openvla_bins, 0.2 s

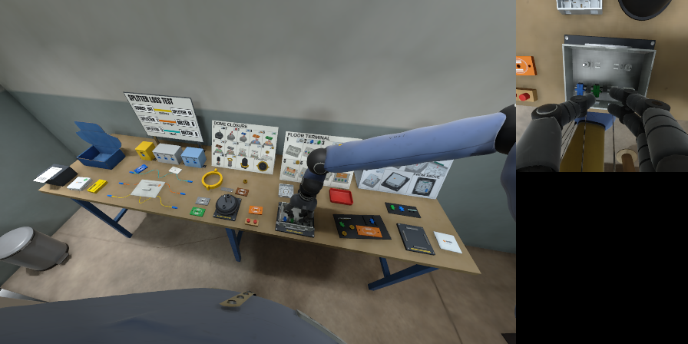R 187 214 832, -5 66 75, 98 17 -9, 21, tips 0 -22 176, 15 21 178, -15 21 178. Base. Camera 845, 0 -67 -74

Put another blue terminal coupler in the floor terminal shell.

138 123 122 128 140 139 68 128 118 128 128 137 128 128 138 128 128 128 128
